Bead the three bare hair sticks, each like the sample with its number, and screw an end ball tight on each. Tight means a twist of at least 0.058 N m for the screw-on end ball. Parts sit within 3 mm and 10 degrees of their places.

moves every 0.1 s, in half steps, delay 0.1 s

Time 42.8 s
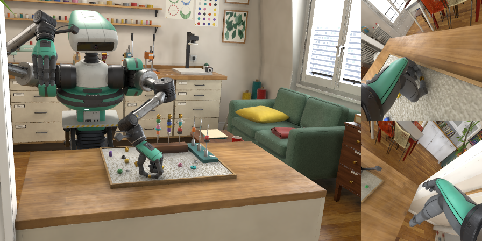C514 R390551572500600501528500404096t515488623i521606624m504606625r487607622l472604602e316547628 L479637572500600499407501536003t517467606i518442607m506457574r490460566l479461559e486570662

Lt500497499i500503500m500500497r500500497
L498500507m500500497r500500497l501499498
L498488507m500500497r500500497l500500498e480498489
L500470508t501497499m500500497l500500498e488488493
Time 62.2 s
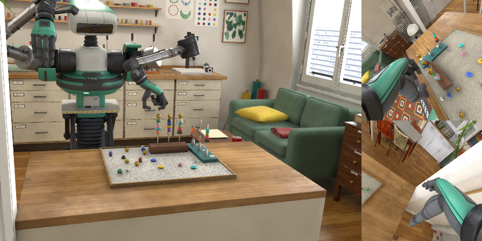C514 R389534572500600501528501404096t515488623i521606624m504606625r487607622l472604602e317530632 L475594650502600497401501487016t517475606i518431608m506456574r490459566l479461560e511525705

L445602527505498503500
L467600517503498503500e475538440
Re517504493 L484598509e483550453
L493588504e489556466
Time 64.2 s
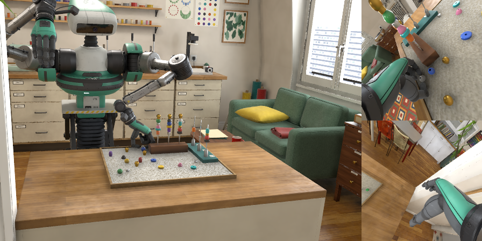C514 R390534572500600501528501404096t515488623i521606624m504606625r487607622l472604602e317530632 L465638652500600499401500486011t517472606i518434608m506456574r490459566l479461560e502546683

L499508502i500504500
R499502502 Lt500499500i500504501
Lt500498500i500504501
Lt500497500
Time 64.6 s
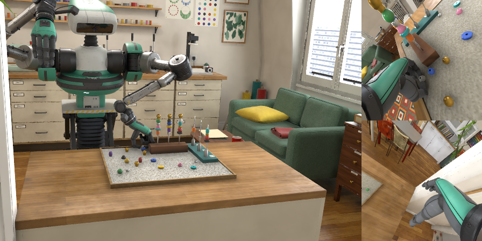C514 R390534572500600501528501404096t515488623i521606624m504606625r487607622l472604602e317530632 L465638652501600499401501486007t517470606i518438607m506456574r490459566l479461560e502547683

Lt501500500i500500501
Lt500498499i500502499m500500499r500500498l500500498
L497500503m500500497r500500497l501500497
L497484503t500497499i500503499
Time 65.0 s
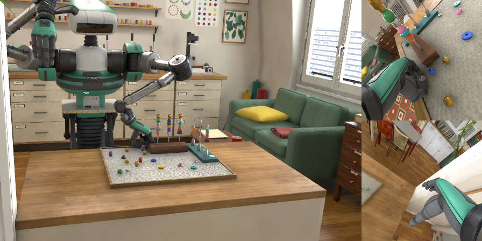C514 R390534572500600501528501404096t515488623i521606624m504606625r487607622l472604602e317530632 L465638652501600499401501486006t517469606i518438607m506456573r490459565l478461559e503547683

L498458501m500500497r500500497l501499497
L499426502t500499500i500503500m500500497r500500497
L499404504i500502500m500500497e510452520
L499390504r499499498l500499499e508444523
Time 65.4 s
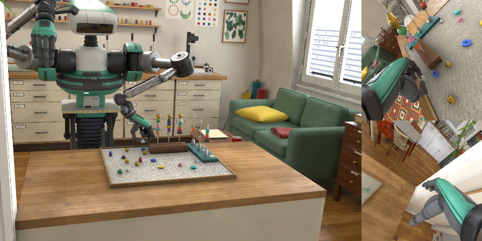C514 R390534572500600501528501404096t515488623i521606624m504606625r487607622l472604602e317530632 L465627652500600499401500486006t517468606i518439608m507456569r491459562l479460555e504543685

L506384498
L515382496502504499500t501497499i501503499
L538386486502510499500i501504499e514438552
L564398478500518500500i501504498m500500499r500500499l500500499e519446567
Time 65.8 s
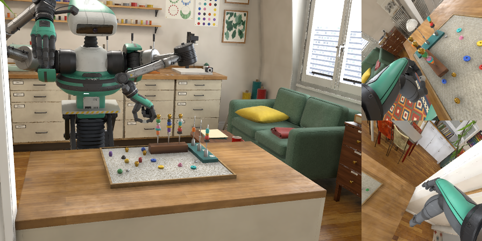C514 R389534572500600501528501404096t515488623i521606624m504606625r487607622l472604602e317530632 L467604651500600499401500488006t518468607i518439608m507456568r490459560l479459555e508532693

L589418467500524500500t500496498m500500498r500500498e528472577
L602450464500528500500e530510571
L609476458499530498500l500500499
L613492457499530498500r500499499
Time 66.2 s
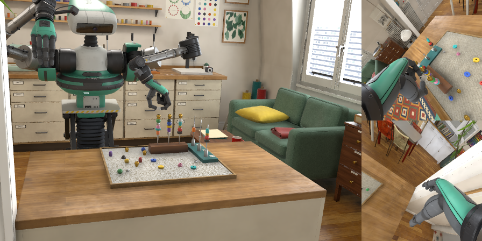C514 R389534572500600501528501404096t515488623i521606624m504606625r487607622l472604602e317530632 L484589645499600500400499505005t517468606i518439608m507456566r490459559l478459554e513526710

L613500457499530498500
L613500459498530499500
L613502459498530499500
L613502459498530499500
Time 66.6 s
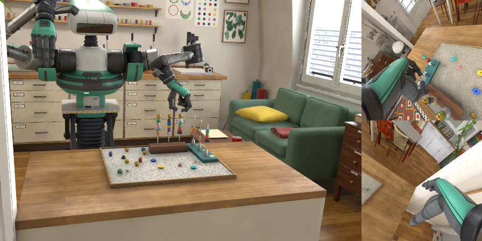C514 R390534572500600501528501404096t515488623i521606624m504606625r487607622l472604602e317530632 L507588635499600500403499525005t517468606i518439608m507456566r490458558l478459553e518533722

L609510458498530499500
L601522462497528497500
L583532469497522497500
L557536480498516499500
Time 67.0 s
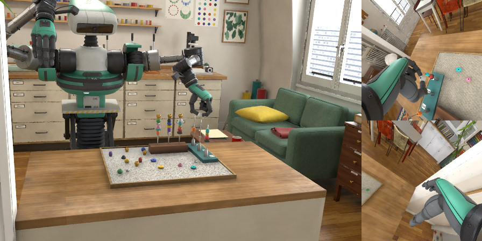C514 R390534572500600501528501404096t515488623i521606624m504606625r487607622l472604602e317530632 L528591627500600500410499544005t517468606i518439608m507456566r490458558l478459553e519538726

L530530490
L512518499
L501508502
Lt500498499i500503499r500500501l501500501
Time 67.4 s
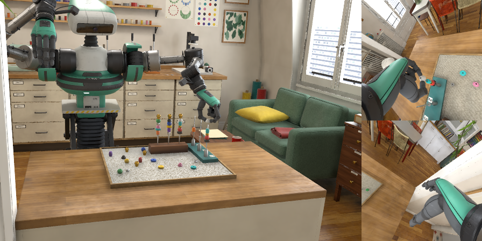C514 R390534572500600501528501404096t515488623i521606624m504606625r487607622l472604602e317530632 L534595624500600500412500548005t517468606i518439608m507456566r490458558l478459553e519539726

Lm500500501
Lr500501502
Lt501498499m500500502
hold
